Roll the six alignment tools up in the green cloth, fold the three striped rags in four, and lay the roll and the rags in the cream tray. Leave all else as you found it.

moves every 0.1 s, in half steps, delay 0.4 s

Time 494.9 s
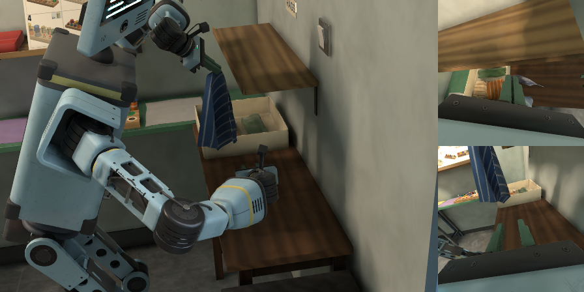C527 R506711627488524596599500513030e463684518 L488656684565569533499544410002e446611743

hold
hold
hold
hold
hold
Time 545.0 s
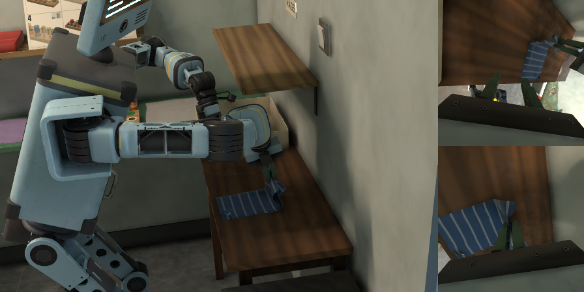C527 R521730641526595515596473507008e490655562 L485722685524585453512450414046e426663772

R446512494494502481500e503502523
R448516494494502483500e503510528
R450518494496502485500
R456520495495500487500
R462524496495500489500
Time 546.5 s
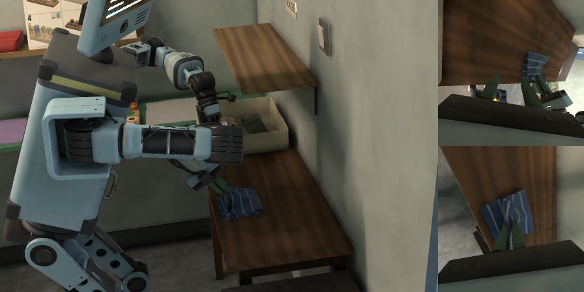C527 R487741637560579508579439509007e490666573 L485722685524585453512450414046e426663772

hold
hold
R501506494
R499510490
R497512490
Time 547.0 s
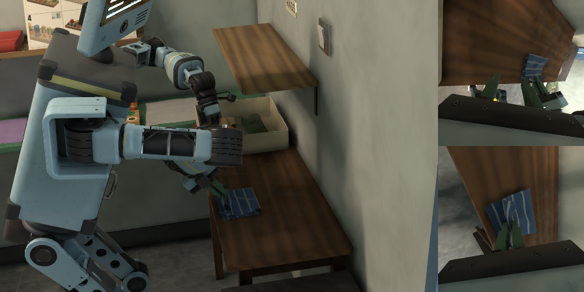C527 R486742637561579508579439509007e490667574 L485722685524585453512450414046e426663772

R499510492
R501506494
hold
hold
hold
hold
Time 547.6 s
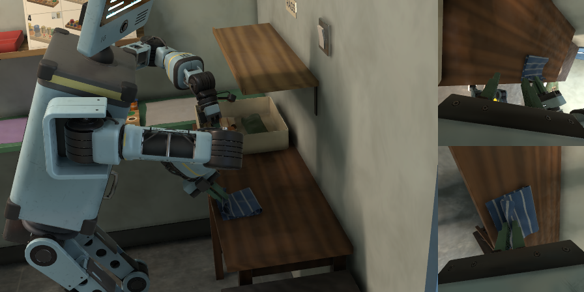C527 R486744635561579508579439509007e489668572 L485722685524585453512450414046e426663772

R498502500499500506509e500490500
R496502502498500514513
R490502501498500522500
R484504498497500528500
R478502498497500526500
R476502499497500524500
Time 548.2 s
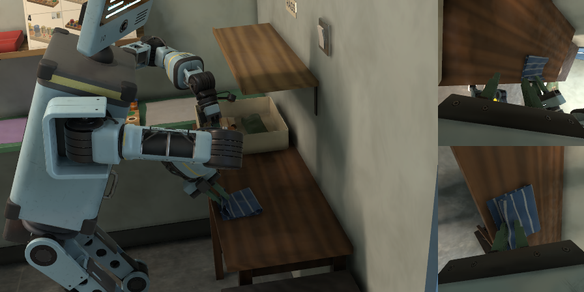C527 R486744635557582507581443509020e489666571 L485722685524585453512450414046e426663772

R474504499496500520500
R474504501496500514500
R472502501
R476496499
R482488500
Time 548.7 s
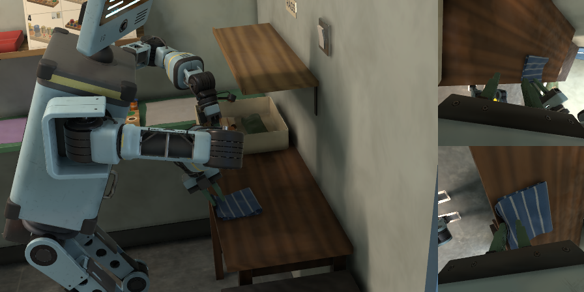C527 R480745634537593505592463510020e490665568 L485722685524585453512450414046e426663772

R490480499500500502504
R496466498
R501454494500500504505e505464489
R506452485e505458474
R517454472500500504504
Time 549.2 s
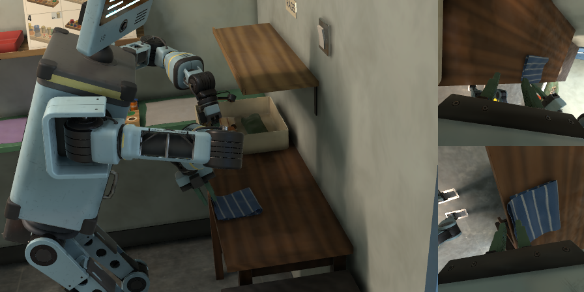C527 R474743635534594504593466510022e490665569 L485722685524585453512450414046e426663772

R531456453
R539460440500500504500
R535466444
R527476457
R517488478
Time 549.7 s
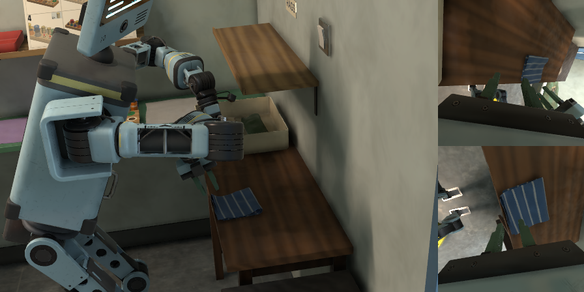C527 R478730628531595504594469510031e490655559 L485722685524585453512450414046e426663772

R507496493498500502503
hold
hold
hold
hold
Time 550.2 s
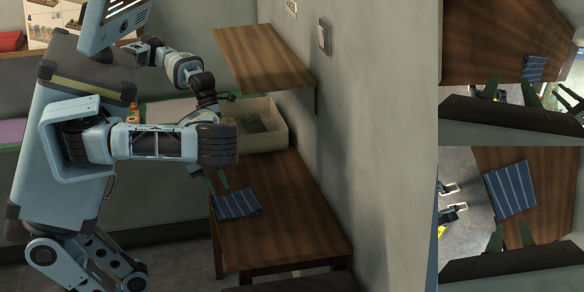C527 R484725619529596504595471511033e487650546 L485722685524585453512450414046e426663772

R508494481 L501502488504500500500
R519488458e482482450 L505506474510502503503
R532480433500500502503e466476424 L509508457515502506500e564496465
R539476418500500504504e454478410 L512512447521502508500
R541474418500502502500e449482414 L515518439525502509500
R539474424500506502500e448486422 L515524435527502511503
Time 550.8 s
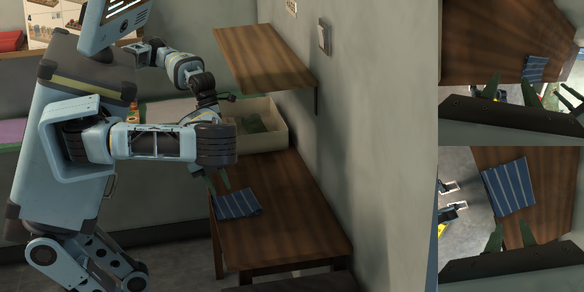C527 R486723615529596504595471511034e485648541 L486723682522587456511453413049e430664770

R538472430502510502500e449490434 L518526434527504513500
R535476436502512500503e454494444 L518530434527504513500
R533480441502512500500e457496451 L513534439525500513500
R528478447502510502500 L510530445519498512500
R525478453502508502500 L509530453515496510500
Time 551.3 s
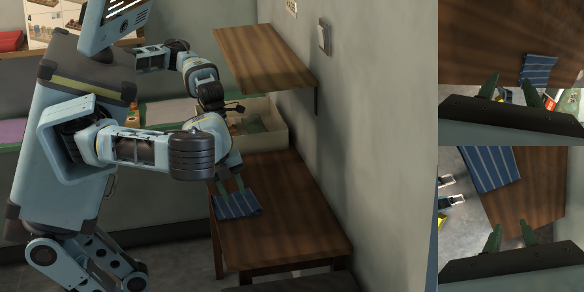C527 R496716594527596504596473506038e471644519 L490728666513596476512475404052e454663750

R521486458502508500503 L504532460513496508500
R516488468500506500500 L506524468509494505500
R511492477500504500500 L502518478508494505500
R505494491 L501510490
R500498498500502500500
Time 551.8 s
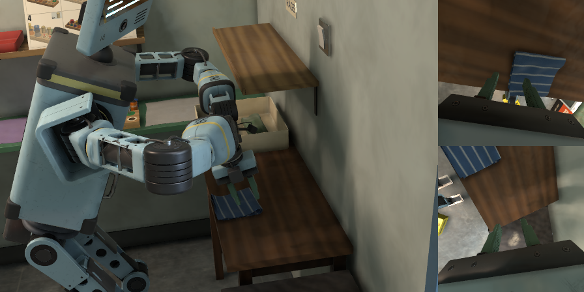C527 R503711580526596504597474497044e461643509 L492737652503600494516494401052e467666727

hold
hold
L502514500
L502528500498498500500
L502538500
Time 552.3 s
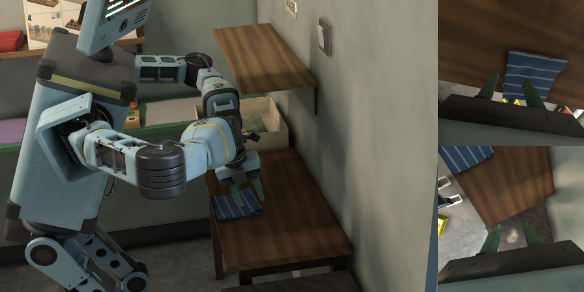C527 R504710577526596504596474495044e459643507 L493739649501600498518498402052e469667722

L502540500498498500500
L500534500
L500524500
L500512500
L500506500
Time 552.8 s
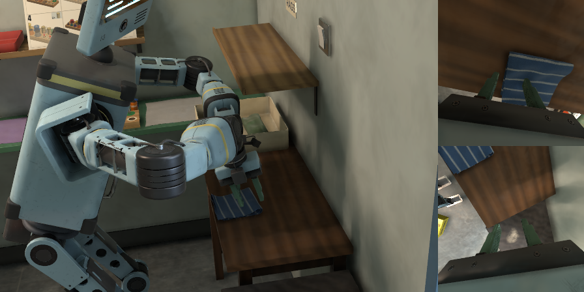C527 R504710577526597503596474495044e459643507 L493747649501600497520497402052e468672722

hold
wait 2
L500504500500500500495
L500504498500500500491
L500504498
L500504498500500500496
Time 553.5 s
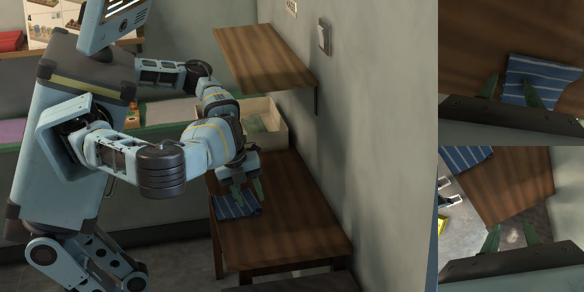C527 R504710577526596503596474495044e459643507 L493750649501600496520496402052e468674721

L500504496
L500504496500500500496
L500504496
L500504496500500502496
L501504494
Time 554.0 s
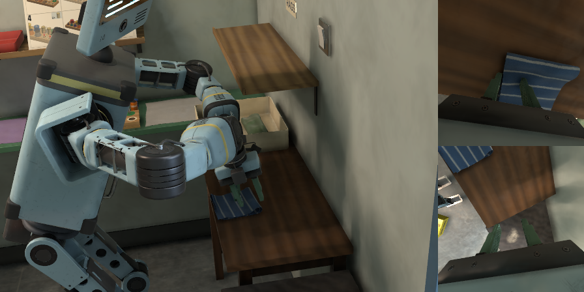C527 R504710577526596503596474495044e459643507 L493750648501600495520495402039e468674721

L500504496500500500495
L501504494
L500504496500500500496
L500504496
L500504496502500500495
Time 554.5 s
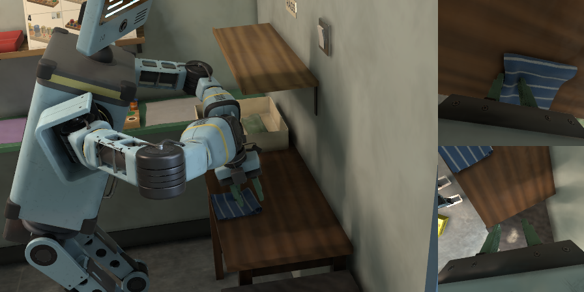C527 R504710577526596503596474495044e459643507 L494750647501600495520495402027e468674720

L501504494
L501504494504500500493
L501504494506500503500
L501504494510500503494
L501502494512500503500
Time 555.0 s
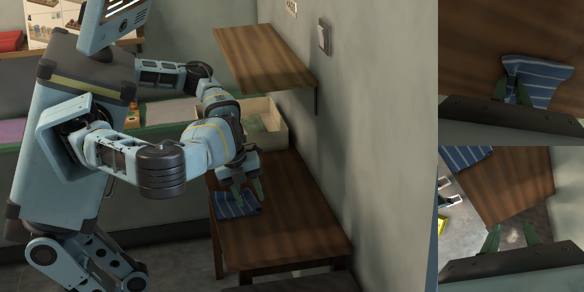C527 R504710577526596503596474495044e459643507 L494750645501600495520495402018e468674719

L500502496514500504494
L500502496514500504494
L500502496514500502494
L500502496510500501500
L500504498506500501500
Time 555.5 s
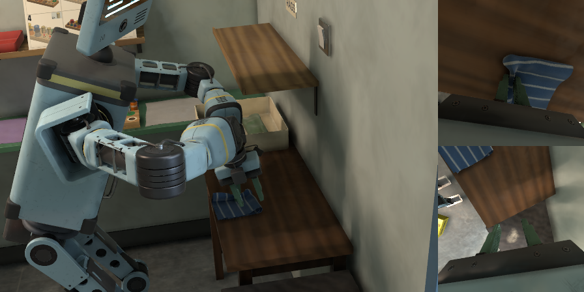C527 R504710577526596503596474495044e459643507 L494749644499600502520502402011e470673713

L498504500
hold
hold
L500496498496500496500
L500484496491502491500
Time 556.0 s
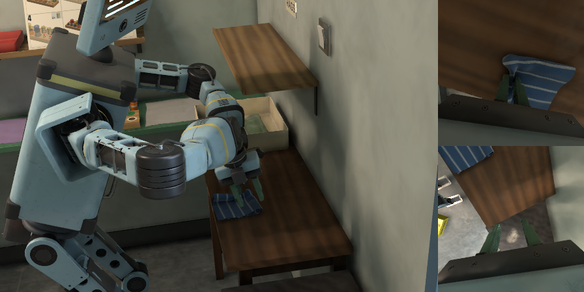C527 R504710577526596503596474495044e459643507 L494749643498599511519511403011e471672708

L503468494485502486500
L503454492480502482500e499472542
L504444496478502481500
L502440502478502483500
L501434508477500487500
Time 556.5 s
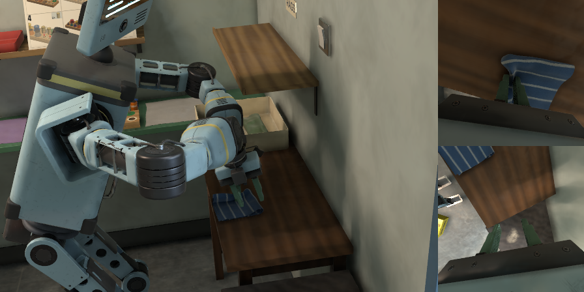C527 R504710577526597503596474495044e459643507 L494747643503600507519506402011e471671712

L498436514477498487500
L498438520475498489500
L499444528473498491500
L499448544471498491500
R500500500 L495454558471498491500e437492596
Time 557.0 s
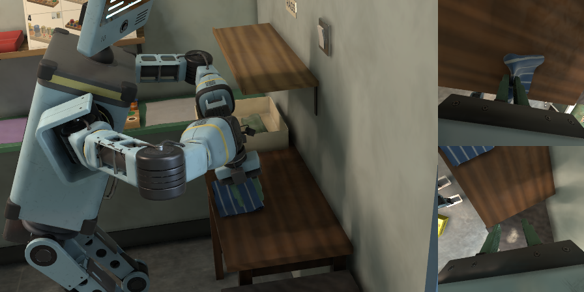C527 R504710577526596504596474495044e459644507 L495731643518597486518483403011e468664728

L495462566475500493500
L496470570476500497500
L497480576478502500500
L499482580480502500500
L499482584482500500500
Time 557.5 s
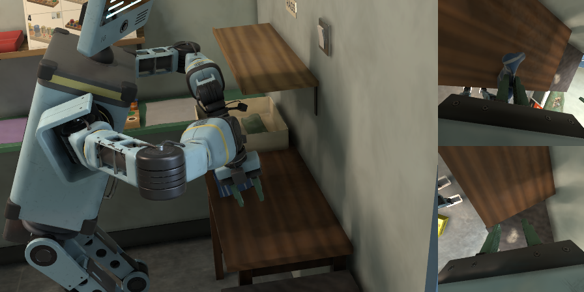C527 R504710577526596504596474495044e459644507 L495716655528588462517457411011e453662751

L497484584484500498500e416490553
L497486584486502498500
L495488584486502498500
L493488584486500498500
L493488582490500499500
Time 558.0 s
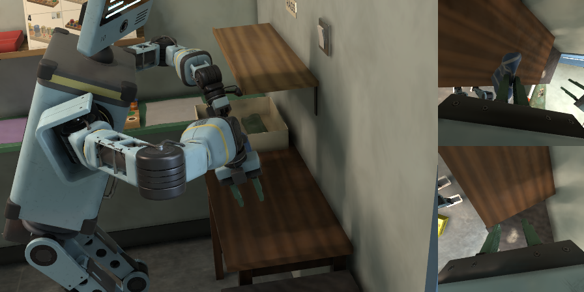C527 R504710577526596504596474495044e459644507 L494711676528579446516441421010e430661770

L493492566492500499500
L495496548
L497498524498500500500
hold
hold
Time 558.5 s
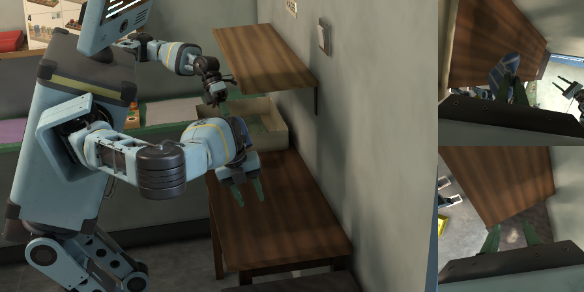C527 R504710577526596503596474495044e459644507 L492707699529572437515432429010e411660777

hold
hold
hold
hold
hold
